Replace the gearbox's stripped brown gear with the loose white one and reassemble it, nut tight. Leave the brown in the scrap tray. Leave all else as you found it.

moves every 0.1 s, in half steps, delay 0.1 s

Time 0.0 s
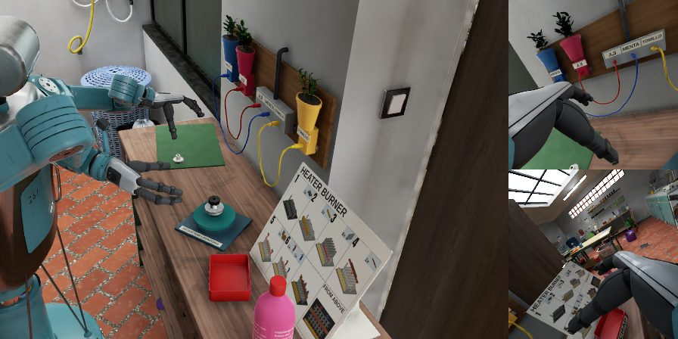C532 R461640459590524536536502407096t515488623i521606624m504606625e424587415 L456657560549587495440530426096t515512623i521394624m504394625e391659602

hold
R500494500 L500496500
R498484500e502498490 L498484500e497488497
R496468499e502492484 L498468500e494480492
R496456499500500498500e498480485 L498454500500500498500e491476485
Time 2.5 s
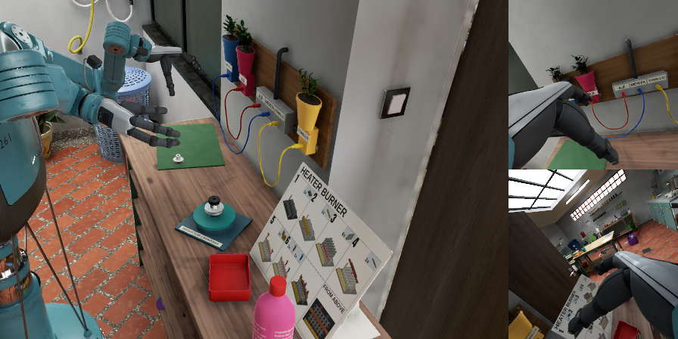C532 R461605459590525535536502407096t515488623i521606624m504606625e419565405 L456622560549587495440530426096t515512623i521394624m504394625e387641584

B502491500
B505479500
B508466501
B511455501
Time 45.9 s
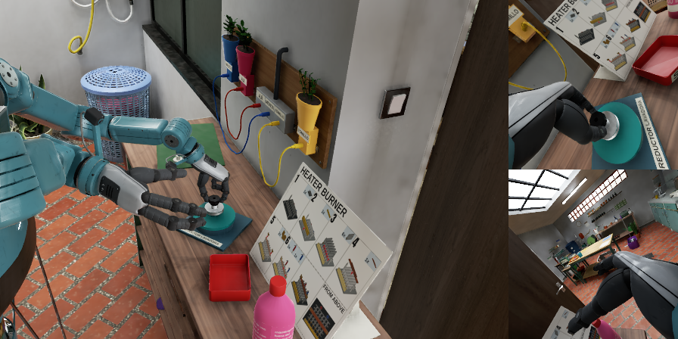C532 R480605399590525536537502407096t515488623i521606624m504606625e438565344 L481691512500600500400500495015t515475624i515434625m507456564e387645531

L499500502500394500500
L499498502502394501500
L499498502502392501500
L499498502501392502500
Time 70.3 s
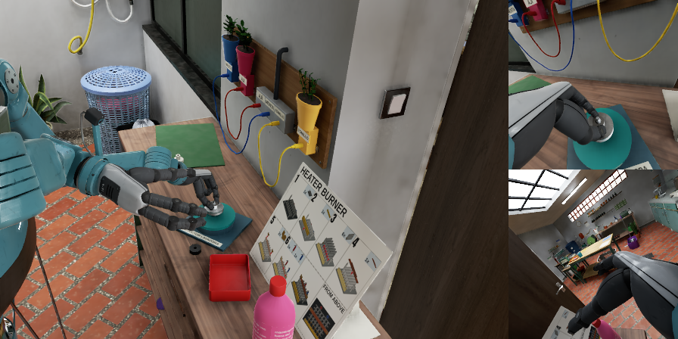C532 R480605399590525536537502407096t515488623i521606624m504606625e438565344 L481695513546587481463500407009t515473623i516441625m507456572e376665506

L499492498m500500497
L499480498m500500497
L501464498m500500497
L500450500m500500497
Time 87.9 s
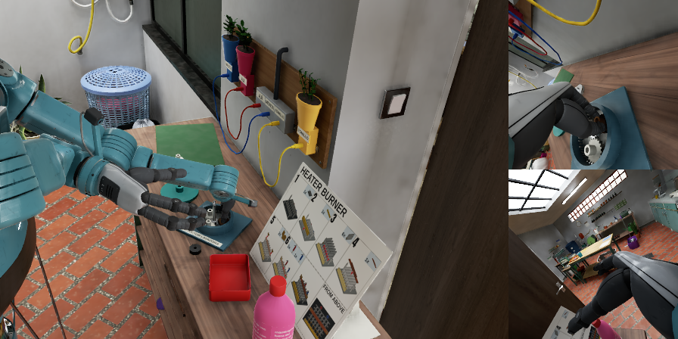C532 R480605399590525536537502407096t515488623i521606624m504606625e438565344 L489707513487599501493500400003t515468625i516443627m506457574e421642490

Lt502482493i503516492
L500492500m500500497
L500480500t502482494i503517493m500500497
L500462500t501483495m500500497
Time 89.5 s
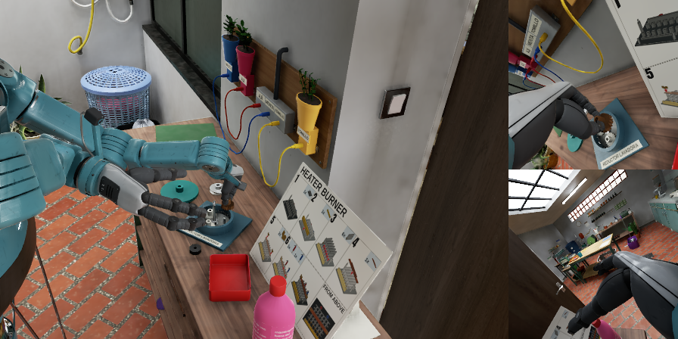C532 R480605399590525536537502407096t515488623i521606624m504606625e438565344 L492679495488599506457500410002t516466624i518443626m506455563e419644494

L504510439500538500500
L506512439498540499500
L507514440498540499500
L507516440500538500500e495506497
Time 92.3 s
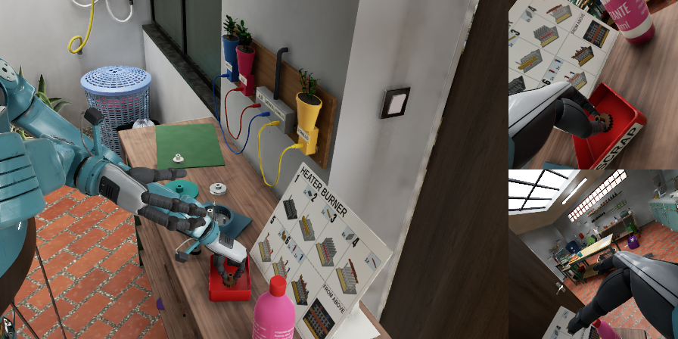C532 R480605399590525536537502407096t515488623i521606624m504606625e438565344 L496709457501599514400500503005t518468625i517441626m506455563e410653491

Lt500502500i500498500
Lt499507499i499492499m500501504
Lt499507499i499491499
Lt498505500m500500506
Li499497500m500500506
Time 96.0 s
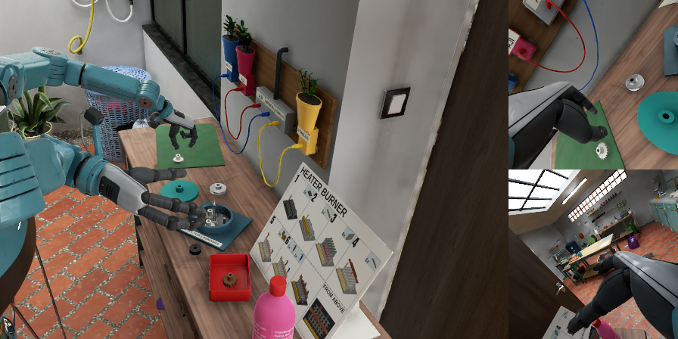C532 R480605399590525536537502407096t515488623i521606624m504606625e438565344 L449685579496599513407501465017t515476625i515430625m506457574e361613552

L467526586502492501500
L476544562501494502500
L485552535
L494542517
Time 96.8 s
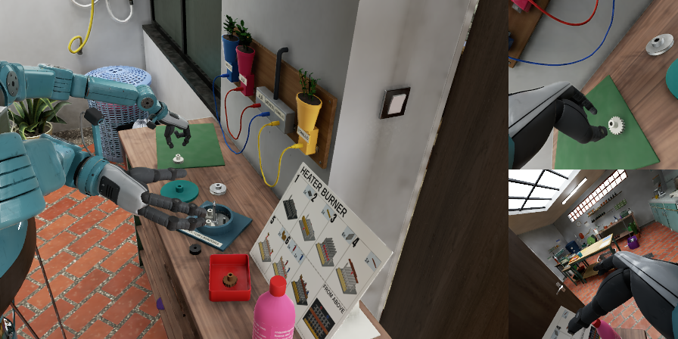C532 R480605399590525536537502407096t515488623i521606624m504606625e438565344 L441698599494599512409500459017t515476625i515430625m506457574e365624549

hold
hold
L500500500
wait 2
L501512498
L501526496
L501538496
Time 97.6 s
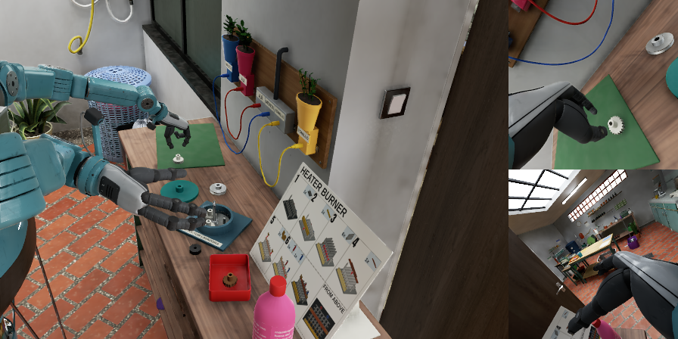C532 R480605399590525536537502407096t515488623i521606624m504606625e438565344 L441699599494599513409500459017t515476625i515430625m506457574e365624549

L501542496
L501536498
L500524500
L500514500
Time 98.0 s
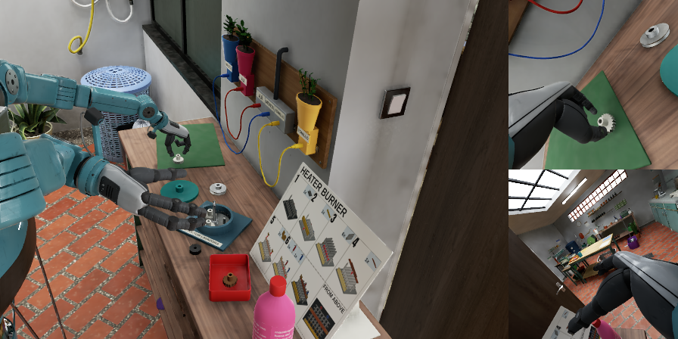C532 R480605399590525536537502407096t515488623i521606624m504606625e438565344 L441707599494599512409500459017t515476625i515430625m506457574e368630546

hold
L500502500
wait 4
Lt500494500i500505500
hold
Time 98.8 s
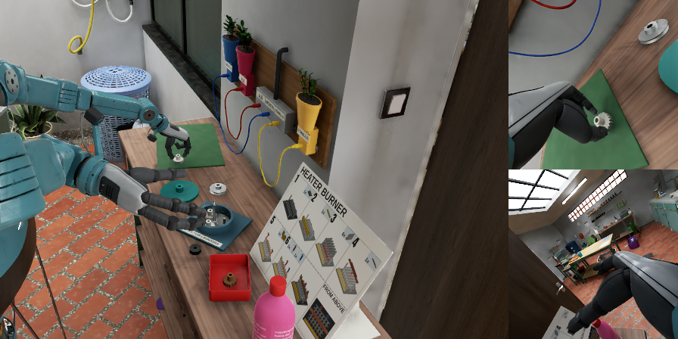C532 R480605399590525536537502407096t515488623i521606624m504606625e438565344 L441708599494599513409500459017t515476625i515430625m506457574e369631545

Lt500494500i500505500
Lt500495500i500505500
Lt500495500i500505500
Lt499495500i500506500
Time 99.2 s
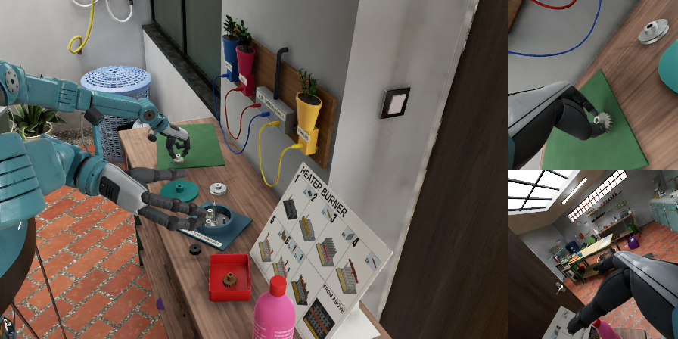C532 R480605399590525536537502407096t515488623i521606624m504606625e438565344 L441708599494599513409500459007t516469625i516436626m506457574e369631545

Lt499494500i500506500
Lt500496499i501504499
Lt501490496i501509496m500500498
L500502500t502485494i503515494m500500497
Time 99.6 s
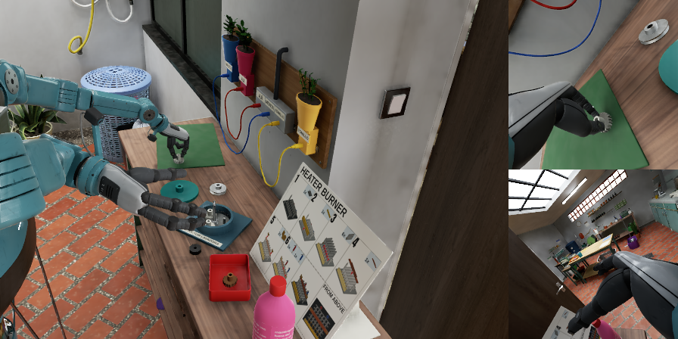C532 R480605399590525536537502407096t515488623i521606624m504606625e438565344 L441708599494599513409500459003t515466625i515440626m506457574e369631545

L500494500t502484494i503515494m500500497
L500480500i503515495m500500497
L503456495500494500500i502516494m500500497
L508430486500486500500m500500497
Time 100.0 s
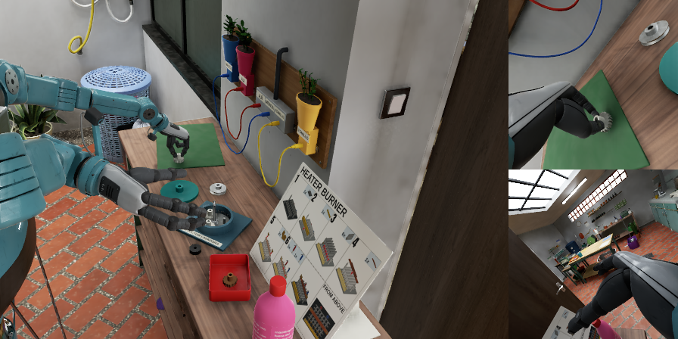C532 R480605399590525536537502407096t515488623i521606624m504606625e438565344 L441707599494599513409500459001t516464624i517441625m507456571e368630546

L516414471500476500500m500500497
L524410455500470500500
L536426435498466499500m500500497
L546452419498466499500
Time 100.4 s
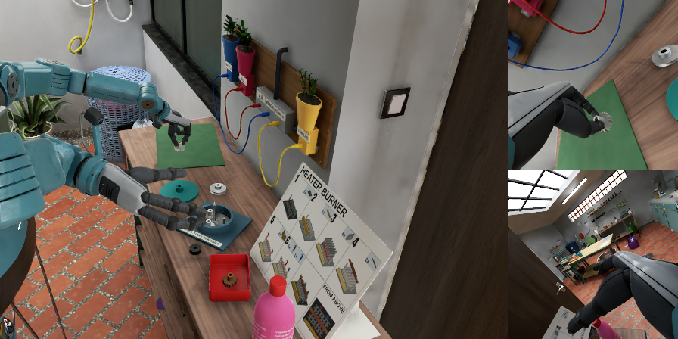C532 R480605399590525536537502407096t515488623i521606624m504606625e438565344 L444690593492599512416500446001t516464624i516441625m507456567e363619551

L553474406498466499500m500500497
L556486403500468500500
L557488401500468500500
L555490401500468500500m500499499
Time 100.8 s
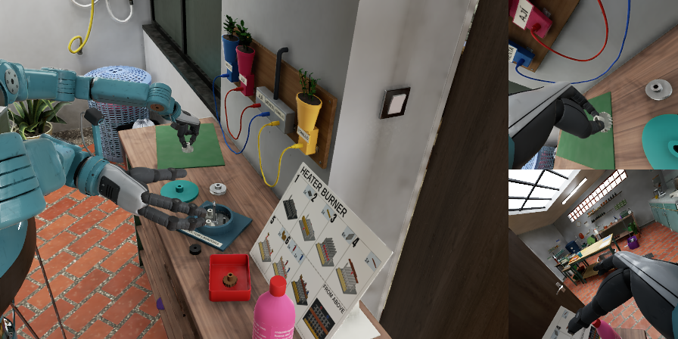C532 R480605399590525536537502407096t515488623i521606624m504606625e438565344 L455683575490599510431500427001t516464624i516441625m507456564e370627548

L555490401500468500500
L555490401500470500500
L555490401499470502500
L555490401499470502500
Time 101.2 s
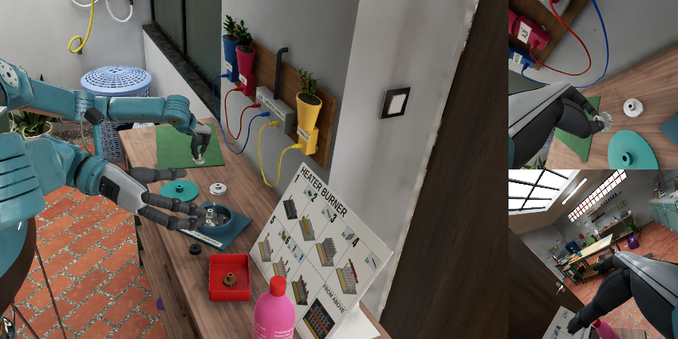C532 R480605399590525536537502407096t515488623i521606624m504606625e438565344 L466681554489599507450501414001t516464624i516441625m507455563e386638537

L555490401500470500500
L557492401500470500500
L558496404500470500500e591490414
L562498405500470500500e588478409
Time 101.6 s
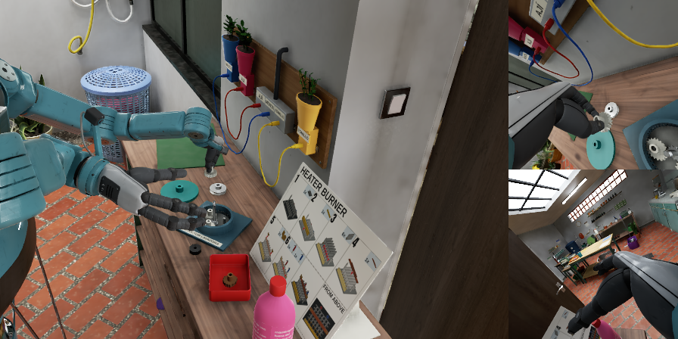C532 R480605399590525536537502407096t515488623i521606624m504606625e438565344 L478679533487599504470500405001t516464624i516441625m507455563e405642521

L555514415500472500500
L539544432500478500500
L519568458500486500500
L501580482
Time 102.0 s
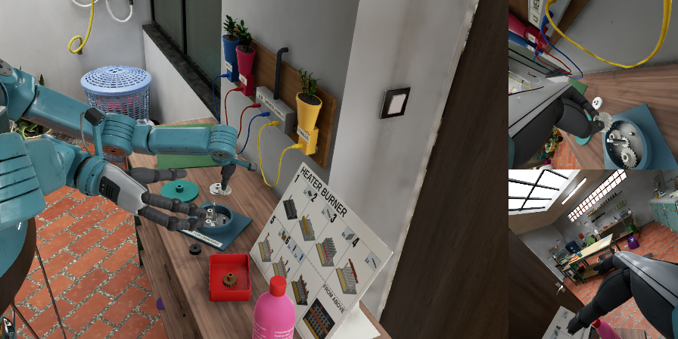C532 R480605399590525536537502407096t515488623i521606624m504606625e438565344 L489682515486599502490500401001t516464624i516441625m507455563e421638502

L493572496500498500500
L494550500
L498526499
L500514500
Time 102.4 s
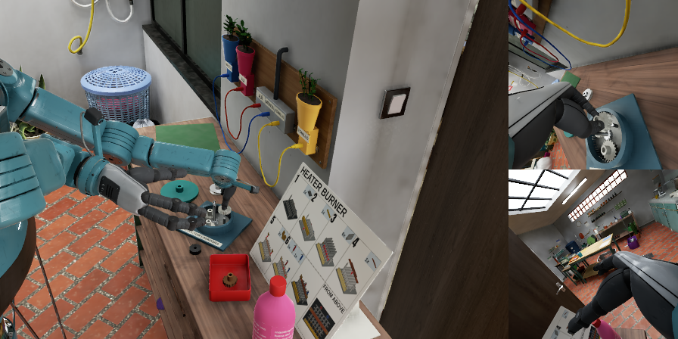C532 R480605399590525536537502407096t515488623i521606624m504606625e438565344 L489696513486599501493500400001t516464624i516441625m507455563e421640496

hold
L500502500
hold
hold
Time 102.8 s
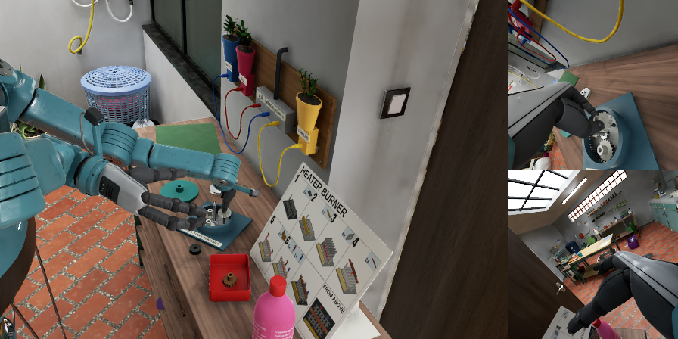C532 R480605399590525536537502407096t515488623i521606624m504606625e438565344 L489698513486599501493500400001t516464624i516441625m507455563e421641496

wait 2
L498502499
L496506499
L496508499
L498510499
L500510500
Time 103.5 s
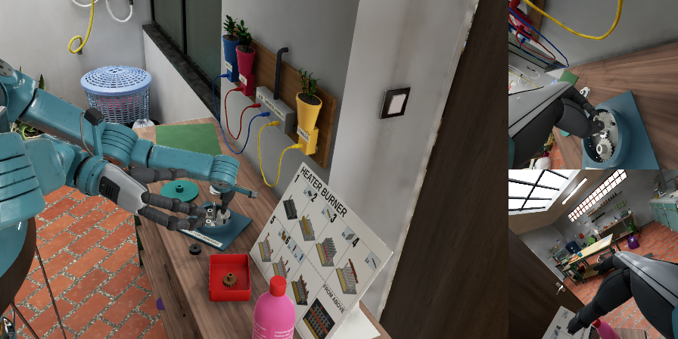C532 R480605399590525536537502407096t515488623i521606624m504606625e438565344 L488699513486599501493500400001t516464624i516441625m507455563e421641496

L502510501
L504510499
L502510499
L500510500
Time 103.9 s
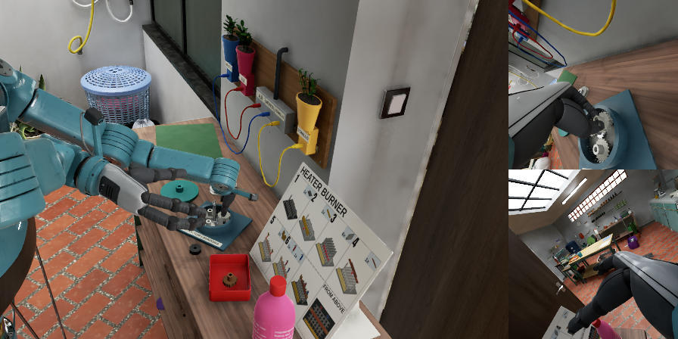C532 R480605399590525536537502407096t515488623i521606624m504606625e438565344 L489702512486599501493500400001t516464624i516441625m507455563e421641495

L500512500
L500512500
L500510500
L500510500
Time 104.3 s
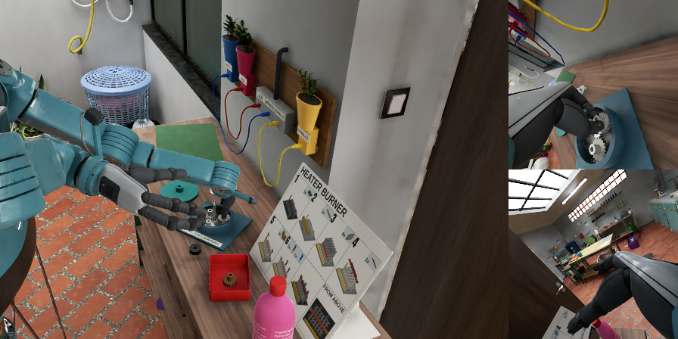C532 R480605399590525536537502407096t515488623i521606624m504606625e438565344 L488704512486599501493500400001t516464624i516441625m507455563e422641494

L500512500
L500512500
L500510500
L500508500
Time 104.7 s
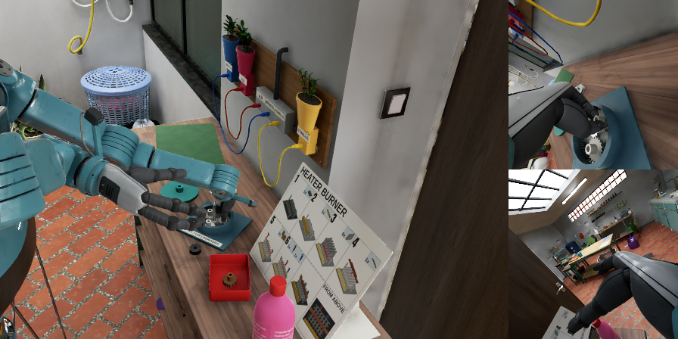C532 R480605399590525536537502407096t515488623i521606624m504606625e438565344 L488707512486599501493500400001t516464624i516441625m507455563e422641492

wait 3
Lt500493498i501508498
Lt501500500i500501500
Lt500501500i500499500
Lt500501500i500499500
Lt500502500i500498500
Lt500502500i500497500
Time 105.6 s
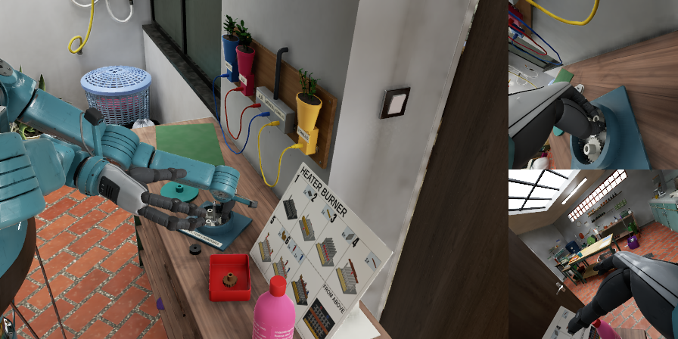C532 R480605399590525536537502407096t515488623i521606624m504606625e438565344 L489707512486599501493500400004t516466624i515439626m507455563e422641492

Lt500506500i500494500m500502503
Li500496500m500503505
Lt499504500m500501507
Lm500500506
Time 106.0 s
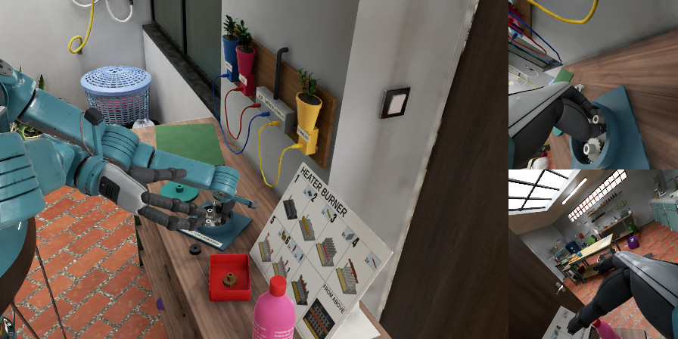C532 R480605399590525536537502407096t515488623i521606624m504606625e438565344 L488707512486599501493500400011t516471624i516434626m507457566e422641492

L500494500m500500502
L500482500m499500502
L501466502m499500502
L501450502m500499503
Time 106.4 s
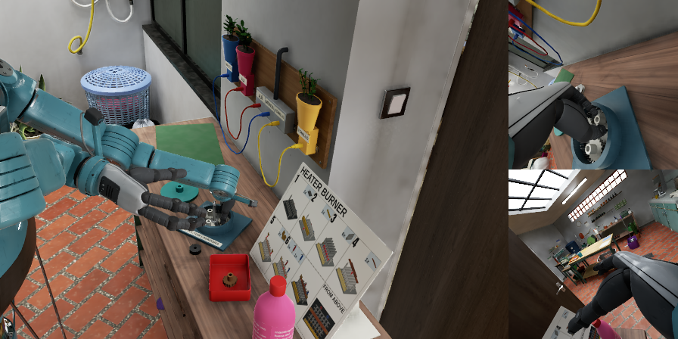C532 R480605399590525536537502407096t515488623i521606624m504606625e438565344 L488705512486599501493500400012t515473624i516433626m507458571e422641493

L502436501
L504428501
L503420503m500500501
L499412510499500498500e501482535
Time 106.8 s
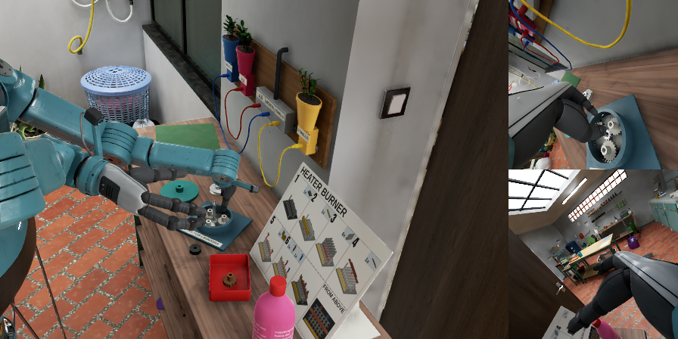C532 R480605399590525536537502407096t515488623i521606624m504606625e438565344 L489693513486599501493500400013t515473624i516433626m507457573e421640497

L482426522498504491500
L450460543496506482500
L423492558494508476500
L412504566495510472500
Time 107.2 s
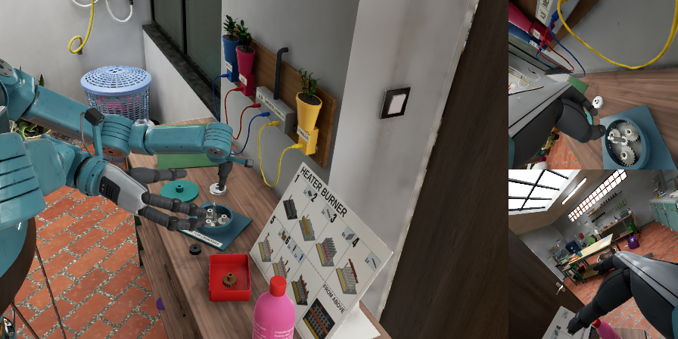C532 R480605399590525536537502407096t515488623i521606624m504606625e438565344 L485679517493600500490500400013t515473624i516433626m507457574e415642508

L412510566495510472500
L415518565494508474500
L417524565494510474500
L419530566495510472500e353484563
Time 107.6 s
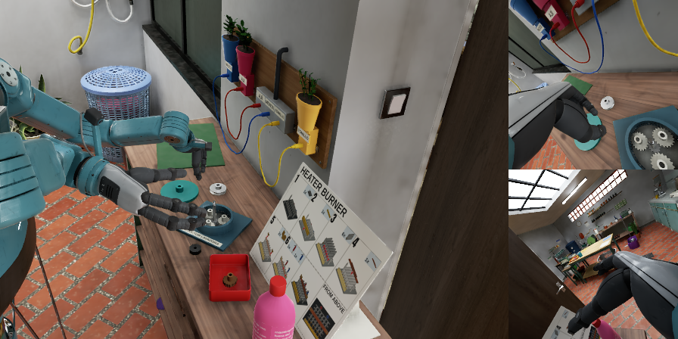C532 R480605399590525536537502407096t515488623i521606624m504606625e438565344 L467681531513599496483498401013t515473624i516433626m507457574e388649526

L420534568495508472500
L421536566494508474500
L421536564494510474500
L424538563495510472500
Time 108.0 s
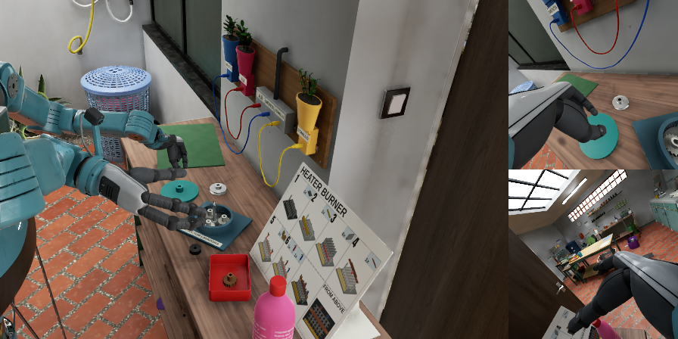C532 R480605399590525536537502407096t515488623i521606624m504606625e438565344 L452687545533594491476499403013t515473624i516433626m507457574e357644537

L438544554496508476500
L466554535498504485500
L494554515500502492500
L508540502
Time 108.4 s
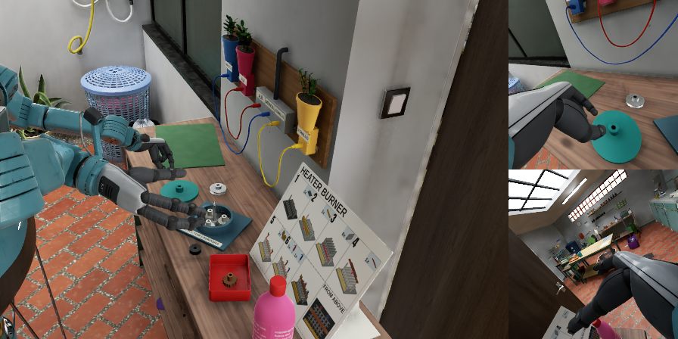C532 R480605399590525536537502407096t515488623i521606624m504606625e438565344 L440696555547587485470500404013t515473624i516433626m507457574e338641534

L511522497
L507512498
hold
hold
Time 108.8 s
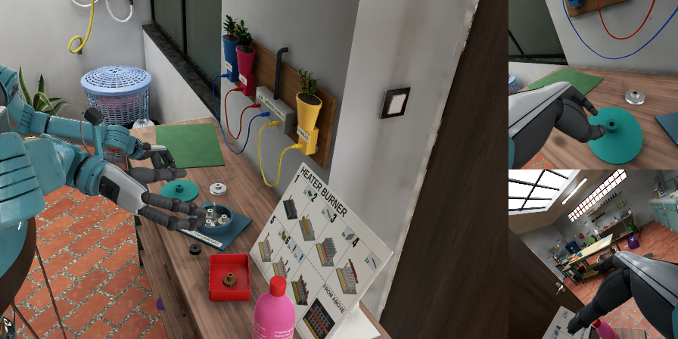C532 R480605399590525536537502407096t515488623i521606624m504606625e438565344 L442701555548586485470501405013t515473624i516433626m507457574e340645532

hold
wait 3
L507506498t500505500i499496500
L512510495t500507500i499493500
L516512494
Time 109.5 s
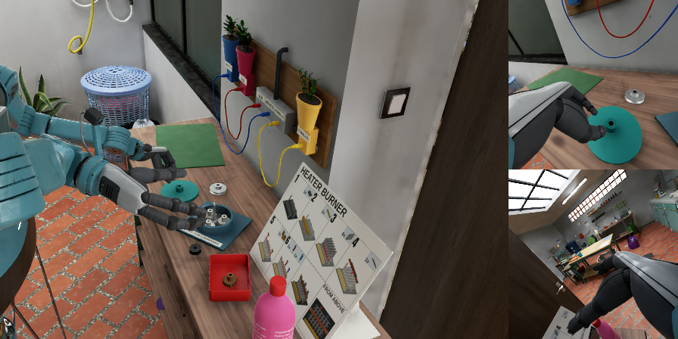C532 R480605399590525536537502407096t515488623i521606624m504606625e438565344 L443702555548587486470501405016t515475624i515431626m507457574e341645532

L516514496i500497500
L518516496
L516516494
L514516493
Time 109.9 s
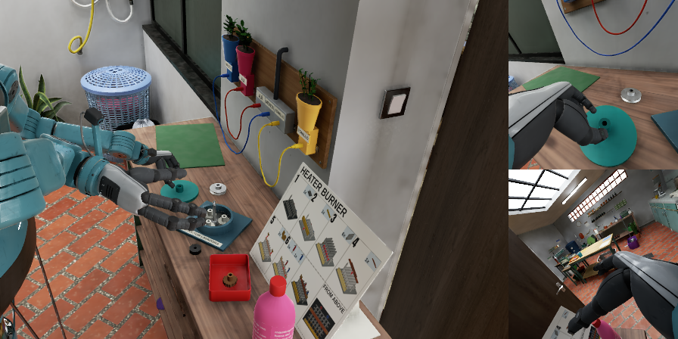C532 R480605399590525536537502407096t515488623i521606624m504606625e438565344 L446705554548587486470501405023t515479624i515427626m507457574e344648530

L512516495
L507516498
L504514499
L502512501e505498503
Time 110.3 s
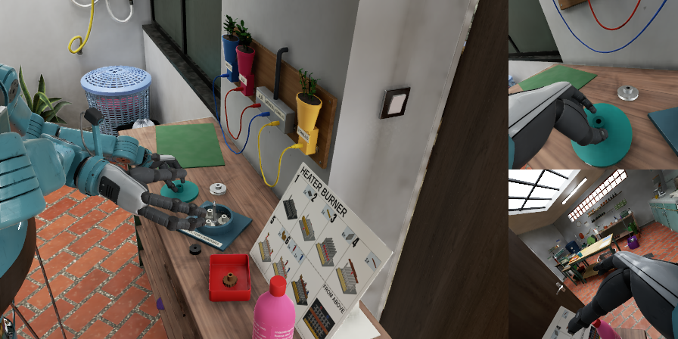C532 R480605399590525536537502407096t515488623i521606624m504606625e438565344 L448709553548587486470501405023t515479624i515427626m507457574e347651528

Le503496505
hold
L500500500
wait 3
Lt500494500i500507500
hold
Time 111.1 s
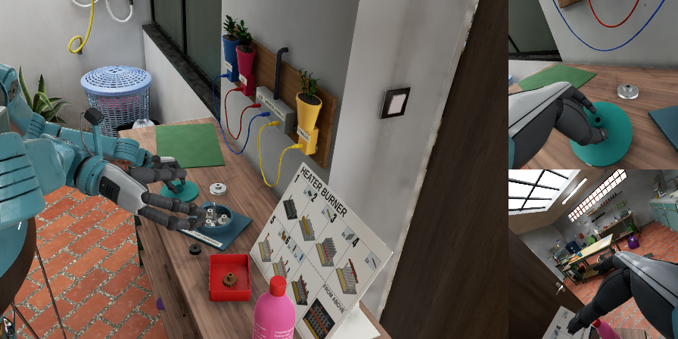C532 R480605399590525536537502407096t515488623i521606624m504606625e438565344 L449710553548587486470501405023t515479624i515427626m507457574e347651529

Lt500494500i500507500
Lt500495500i500507500
Lt500496500i500507500
Lt500496500i501507500
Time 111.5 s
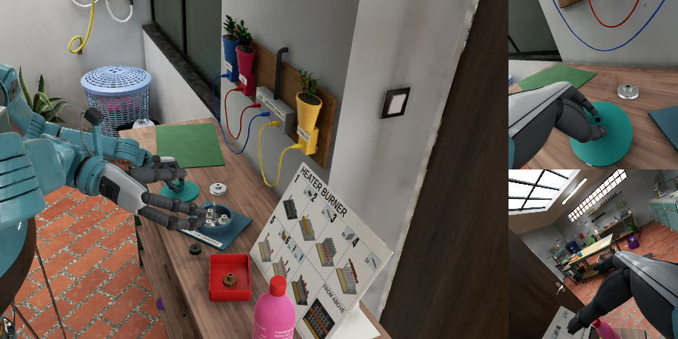C532 R480605399590525536537502407096t515488623i521606624m504606625e438565344 L449710553548587486470501405012t515473624i515435626m507457574e347651529

Lt500495499i501507498
Lt501486496i502514495m500500497
Lt502478492i504521491
Lt502477492i504521491m500500497
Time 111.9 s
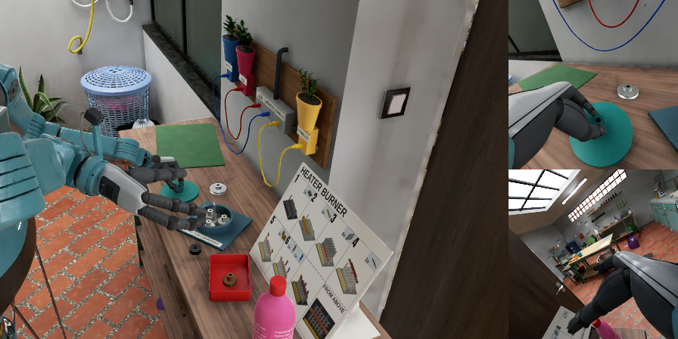C532 R480605399590525536537502407096t515488623i521606624m504606625e438565344 L449710553548587486470501405009t515472625i515438626m507457573e347651529

L500494500t503476492i504523491m500500497
L500482500t503477492m500500497
L500458500m500500497
L500430500500502500500
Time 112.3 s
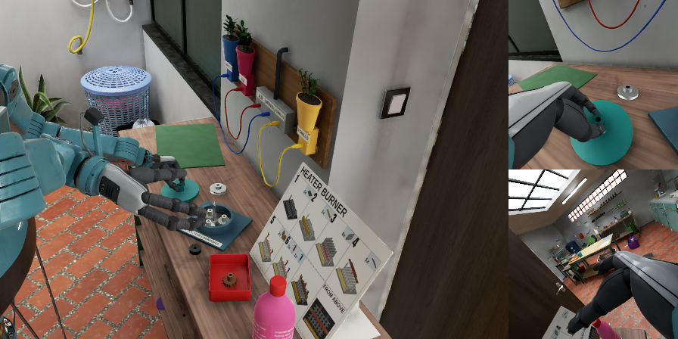C532 R480605399590525536537502407096t515488623i521606624m504606625e438565344 L449709553548587485470501405007t514470624i520439626m507457569e347650529

L503408497500504500500t506478493m500500497
L508398492500504500500e496452540
L522408473498504499500t508478493m500500497e514464533
L543432447498504501500e539490518
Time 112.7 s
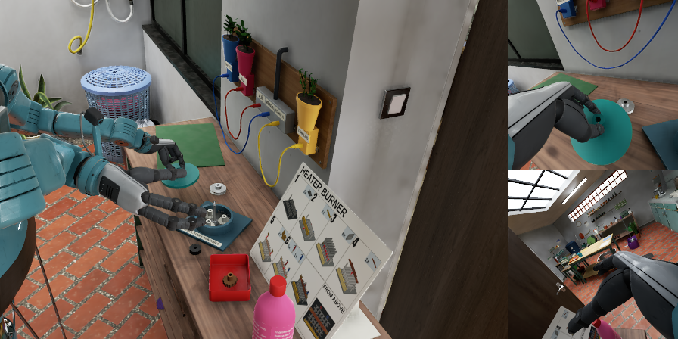C532 R480605399590525536537502407096t515488623i521606624m504606625e438565344 L449691552548586485468501405007t513470624i521439626m507457566e345643535

L558460428500504500500e562518500
L567482418500504500500t508478492i499524490m500499499
L570494415500504500500
L570498413500504500500
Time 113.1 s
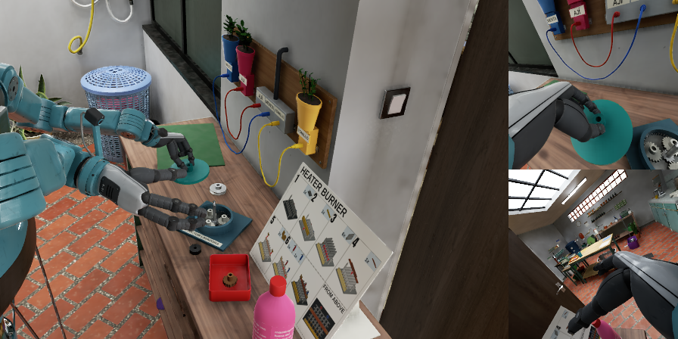C532 R480605399590525536537502407096t515488623i521606624m504606625e438565344 L460681539547587483466500406007t515470624i521439626m507456564e356645536

L568500412500504500500
L565500416500504500500
L559504426
L543514447
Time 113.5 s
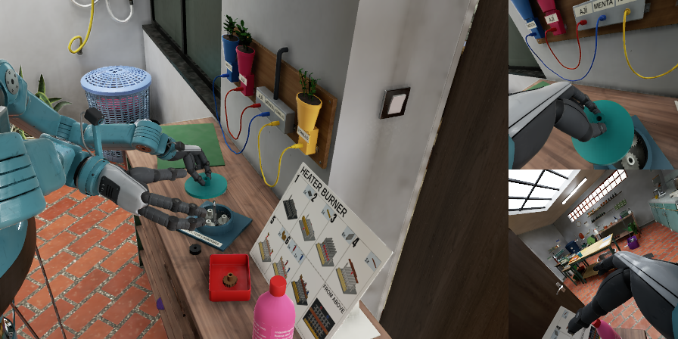C532 R480605399590525536537502407096t515488623i521606624m504606625e438565344 L474681521546587482464500407008t517470624i521439626m507456563e373654526

L525522467498502499500
L510524486e504504493
L501520498t506478492m500499499
L498514501
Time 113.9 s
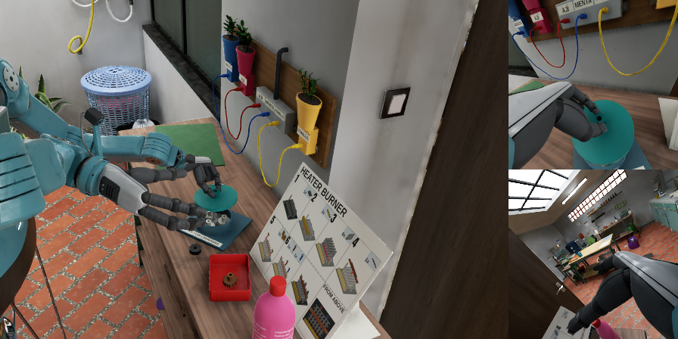C532 R480605399590525536537502407096t515488623i521606624m504606625e438565344 L481685513546587481463500407008t518470624i521439626m507456563e380657520

hold
L500502500
hold
hold
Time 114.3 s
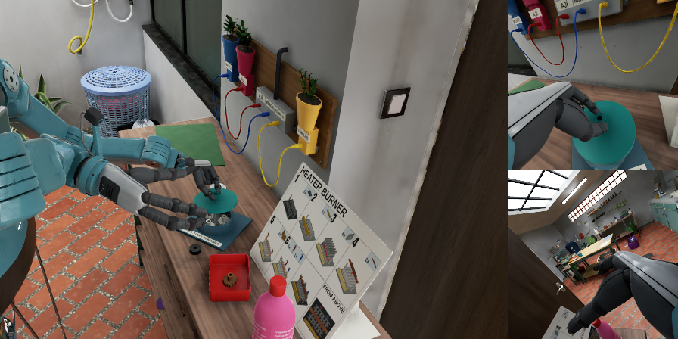C532 R480605399590525536537502407096t515488623i521606624m504606625e438565344 L480687513546587481463500407009t521470624i521439626m507455562e379657520

hold
hold
L500500500499500504500
L498500501498500508500
L498500501496500514500
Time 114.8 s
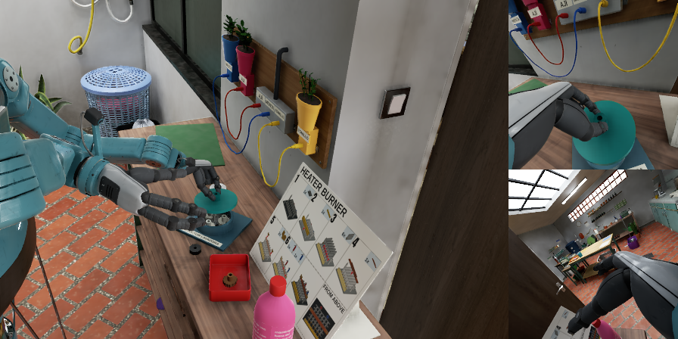C532 R480605399590525536537502407096t515488623i521606624m504606625e438565344 L480687513545587481463499407009t521470624i521439626m507455562e380657520

L497504503496500515500
L498510501497500512500
L498516501498500506500
L498520499
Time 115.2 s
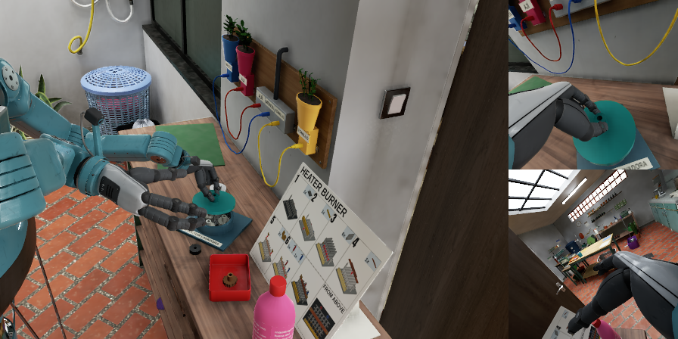C532 R480605399590525536537502407096t515488623i521606624m504606625e438565344 L479689513537590479463493407009t521470624i521438626m507455562e382656520

L500524500
L500532500
L498540499
L499538498
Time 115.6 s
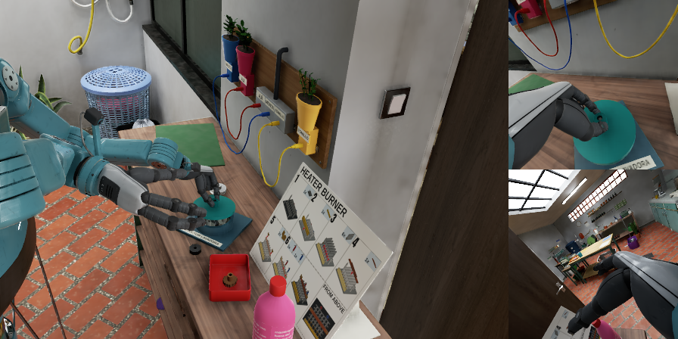C532 R480605399590525536537502407096t515488623i521606624m504606625e438565344 L479694514537591479463493407009t521470624i521438626m507455562e382657519

L499532498
L498526499
L500520500
L500512500
